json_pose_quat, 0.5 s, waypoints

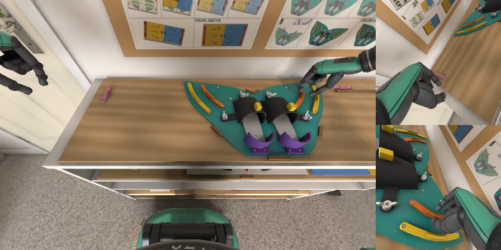R 558 -433 47, 3 2 -100, 64 77 3, 8, tips 15 31 124, 15 64 125, 7 44 72, -10 40 65, -21 39 58. L 423 344 186, 0 1 -100, -85 52 1, 8, tips 15 -30 124, 16 -63 126, 7 -44 74, -10 -40 66, -21 -39 60. Base. Head 0 43. Camera 173 0 385, 57 0 -82, 0 -100 0
{"right": {"position": [0.558, -0.433, 0.047], "rotation": [0.010, 0.337, 0.941, 0.013], "gripper": 0.008, "thumb": [0.015, 0.031, 0.124], "index": [0.015, 0.064, 0.125], "middle": [0.007, 0.044, 0.072], "ring": [-0.010, 0.040, 0.065], "little": [-0.021, 0.039, 0.058]}, "left": {"position": [0.423, 0.344, 0.186], "rotation": [0.000, -0.490, 0.872, 0.003], "gripper": 0.008, "thumb": [0.015, -0.030, 0.124], "index": [0.016, -0.063, 0.126], "middle": [0.007, -0.044, 0.074], "ring": [-0.010, -0.040, 0.066], "little": [-0.021, -0.039, 0.060]}, "base": [0.000, 0.000, 0.000], "head": [0.000, 0.748]}

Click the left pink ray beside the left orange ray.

{"right": {"position": [0.575, -0.495, 0.064], "rotation": [0.011, 0.479, 0.878, 0.012], "gripper": 0.002, "thumb": [0.015, 0.034, 0.124], "index": [0.015, 0.060, 0.125], "middle": [0.007, 0.043, 0.073], "little": [-0.021, 0.039, 0.059]}, "left": {"gripper": 0.007, "thumb": [0.015, -0.030, 0.125], "little": [-0.022, -0.039, 0.059]}, "head": [0.000, 0.746]}
